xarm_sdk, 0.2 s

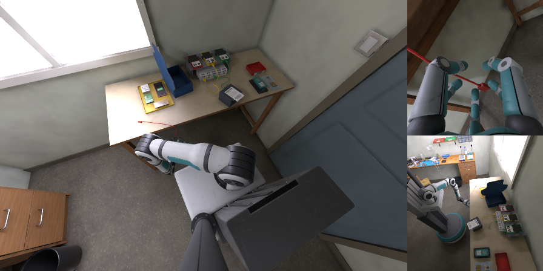R 506 133 619, 79 -57 -22, -3 32 -95, 57, tips 0 -36 147, 34 -11 146, 21 30 146, -21 30 146, -34 -11 147. Base. Camera -1 161 1610, 42 -21 -89, -44 -90 0
arm.set_servo_cartesian([505.8, 132.7, 618.9, -103.4, 13.6, -129.3])
arm.set_gripper_position(305)
arm.move_thumb(0.0, -36.1, 146.5)
arm.move_index(34.4, -11.1, 146.5)
arm.move_middle(21.3, 29.6, 146.3)
arm.move_ring(-21.2, 29.5, 146.3)
arm.move_little(-34.4, -11.2, 146.6)
base.move(0.0, 0.0, 0.0)

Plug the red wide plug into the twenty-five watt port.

arm.set_servo_cartesian([507.3, 133.8, 613.2, -102.1, 13.8, -127.8])
arm.set_gripper_position(217)
arm.move_thumb(0.0, -31.4, 145.1)
arm.move_index(28.4, -9.1, 144.5)
arm.move_middle(17.8, 24.3, 144.3)
arm.move_ring(-17.5, 24.3, 144.3)
arm.move_little(-27.9, -9.2, 144.6)
base.move(-0.1, -0.2, 0.0)
